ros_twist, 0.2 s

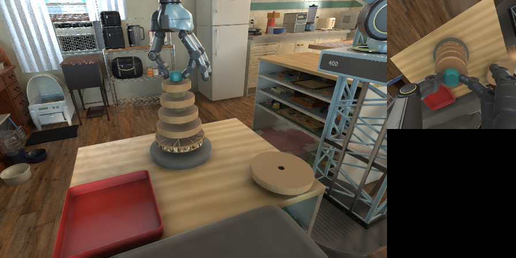R 751 -143 284, -1 0 -100, -82 58 1, 32, tips 0 -29 175, 30 95 177, 0 27 177, -30 95 176. Base. Camera 962 481 431, -34 -82 -46, -91 40 -3

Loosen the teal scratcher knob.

twist: {linear: {x: 0.000, y: -0.001, z: -0.004}, angular: {x: 0.00, y: -0.04, z: 1.69}}
gripper: {position: 0.018}
thumb: {thumb_x: 0.000, thumb_y: 0.000, thumb_z: 0.000}
index: {index_x: 0.000, index_y: 0.000, index_z: 0.000}
middle: {middle_x: 0.000, middle_y: 0.000, middle_z: 0.000}
ring: {ring_x: 0.000, ring_y: 0.000, ring_z: 0.000}
cmd_vel: {linear: {x: 0.000, y: 0.000}, angular: {z: 0.00}}
